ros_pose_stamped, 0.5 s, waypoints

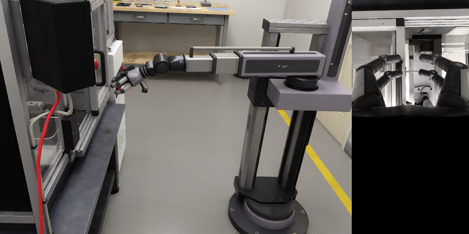R 137 -887 272, 0 -88 -48, 100 1 0, 34, tips 18 -25 131, 18 25 131, -18 25 131, -18 -25 131. Camera 1475 -646 805, -89 3 -45, 2 100 4
pose: {position: {x: 0.1368, y: -0.8874, z: 0.2720}, orientation: {x: 0.605, y: 0.610, z: -0.362, w: 0.362}}
gripper: {position: 0.0340}
thumb: {thumb_x: 0.0184, thumb_y: -0.0252, thumb_z: 0.1308}
index: {index_x: 0.0184, index_y: 0.0247, index_z: 0.1307}
middle: {middle_x: -0.0184, middle_y: 0.0248, middle_z: 0.1306}
ring: {ring_x: -0.0184, ring_y: -0.0250, ring_z: 0.1308}

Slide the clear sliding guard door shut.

pose: {position: {x: 0.1026, y: -0.9227, z: 0.3202}, orientation: {x: 0.565, y: 0.567, z: -0.425, w: 0.423}}
gripper: {position: 0.0284}
thumb: {thumb_x: 0.0184, thumb_y: -0.0222, thumb_z: 0.1303}
index: {index_x: 0.0184, index_y: 0.0217, index_z: 0.1302}
middle: {middle_x: -0.0184, middle_y: 0.0218, middle_z: 0.1301}
ring: {ring_x: -0.0184, ring_y: -0.0214, ring_z: 0.1302}
